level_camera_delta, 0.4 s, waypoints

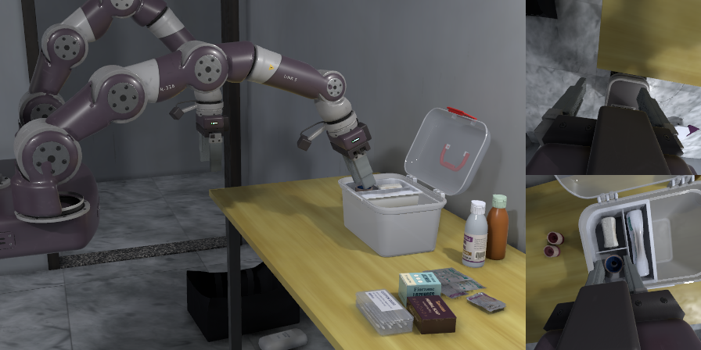R 214 420 1400, 39 91 11, 30 -1 -96, 37. L -134 447 1650, 0 100 0, 31 0 -95, 94. Camera 1255, 0 28 96, 100 1 0

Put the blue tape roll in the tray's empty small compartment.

R443458471499500506540 L500500500500500500500
